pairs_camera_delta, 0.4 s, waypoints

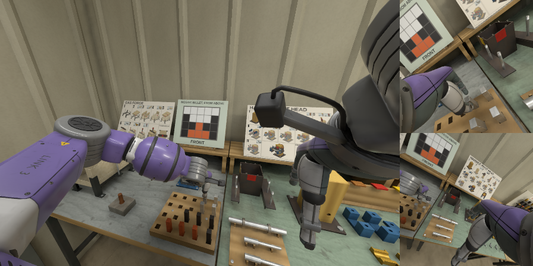R 163 111 213, 0 94 34, 49 -30 82, 96, tips 15 -12 123, 21 106 124, 4 106 125, -13 107 122. L 26 257 572, 1 92 38, -23 37 -90, 12, tips 15 -28 125, 15 -67 125, 6 -43 74, -10 -40 66. Base. Camera 1280, 0 -94 -34

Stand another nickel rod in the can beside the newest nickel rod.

R: position x=+0 y=+0 z=+0 | L: position x=+0 y=+6 z=+2 rotation rx=-0.1 ry=+0.0 rz=+0.0 grip=-10 thumb thumb_x=+0 thumb_y=-7 thumb_z=-1 index index_x=+0 index_y=+7 index_z=+0 middle middle_x=+0 middle_y=+0 middle_z=+0 ring ring_x=+0 ring_y=+0 ring_z=+0
